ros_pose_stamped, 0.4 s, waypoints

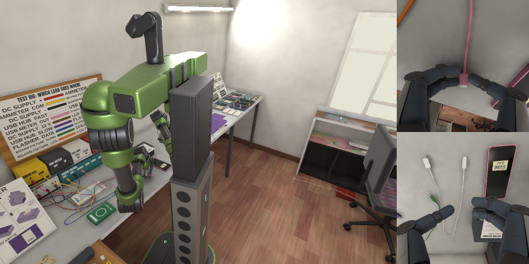R 259 -449 928, 0 0 -100, 18 98 0, 28, tips 0 -23 129, 12 22 130, -12 22 130. L 263 -197 807, -3 3 -100, 9 -100 -4, 12, tips 0 17 128, 12 -12 130, -12 -12 131. Base. Camera -372 690 1757, 28 -82 -50, -94 -33 2
right_pose: {position: {x: 0.2586, y: -0.4490, z: 0.9280}, orientation: {x: 0.089, y: 0.996, z: 0.001, w: 0.001}}
right_gripper: {position: 0.0279}
right_thumb: {thumb_x: 0.0000, thumb_y: -0.0228, thumb_z: 0.1293}
right_index: {index_x: 0.0115, index_y: 0.0222, index_z: 0.1304}
right_middle: {middle_x: -0.0115, middle_y: 0.0222, middle_z: 0.1303}
left_pose: {position: {x: 0.2631, y: -0.1972, z: 0.8069}, orientation: {x: -0.999, y: -0.047, z: 0.015, w: 0.018}}
left_gripper: {position: 0.0116}
left_thumb: {thumb_x: 0.0000, thumb_y: 0.0168, thumb_z: 0.1276}
left_index: {index_x: 0.0115, index_y: -0.0119, index_z: 0.1304}
left_middle: {middle_x: -0.0115, middle_y: -0.0120, middle_z: 0.1306}
base: {forward: 0.0000, left: 0.0000, turn_left: 0.000}

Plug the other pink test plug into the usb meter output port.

right_pose: {position: {x: 0.2586, y: -0.4490, z: 0.9279}, orientation: {x: 0.089, y: 0.996, z: 0.001, w: 0.001}}
right_gripper: {position: 0.0283}
right_index: {index_x: 0.0115, index_y: 0.0226, index_z: 0.1304}
right_middle: {middle_x: -0.0115, middle_y: 0.0223, middle_z: 0.1304}
left_pose: {position: {x: 0.2699, y: -0.1958, z: 0.9022}, orientation: {x: -0.999, y: -0.038, z: 0.003, w: 0.024}}
left_gripper: {position: 0.0000}
left_thumb: {thumb_x: 0.0000, thumb_y: 0.0115, thumb_z: 0.1248}
left_index: {index_x: 0.0115, index_y: -0.0059, index_z: 0.1274}
left_middle: {middle_x: -0.0115, middle_y: -0.0065, middle_z: 0.1272}
base: {forward: 0.0002, left: -0.0001, turn_left: 0.000}
